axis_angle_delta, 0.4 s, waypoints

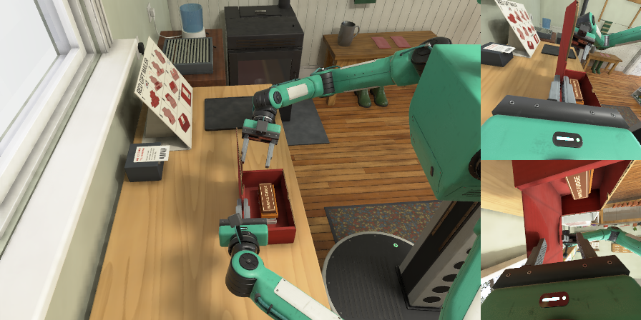R 614 1 164, 14 90 -41, -99 10 -10, 62. L 641 161 165, 8 -98 -17, -100 -9 2, 5. Base. Camera 604 674 836, 6 -71 -70, -100 -7 -1

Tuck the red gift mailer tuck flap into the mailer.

right position: -1.3 0.2 2.6; rotation: -0.94 0.08 0.33 9.9; gripper: 6.2
left position: -0.1 -0.1 -0.1; rotation: 0.46 0.09 -0.89 0.4; gripper: 0.0
base: 0.0 0.0 0.0
